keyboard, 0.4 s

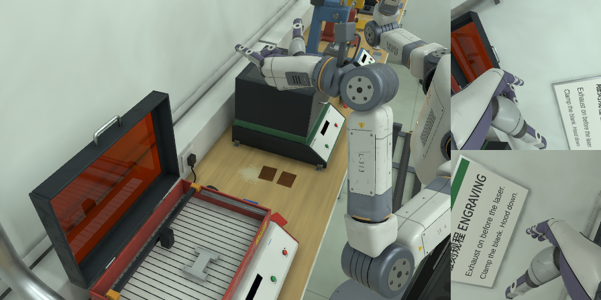R 334 263 1314, -97 -16 -20, -23 20 95, 96, tips 15 -12 123, 21 106 124, 4 106 125, -13 107 122, -28 104 102. L 81 303 706, -22 -17 96, 92 -36 15, 72, tips 15 12 123, 16 -105 124, 6 -44 75, -10 -40 69, -22 -38 63. Base. Camera 1078, 0 63 77, 100 0 0

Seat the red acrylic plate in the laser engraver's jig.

L> d5 f33 w13 k5 e2 j4 x21 thumb 0 -15 2 index -1 16 0 ring 0 -1 -1 little 1 -1 -4
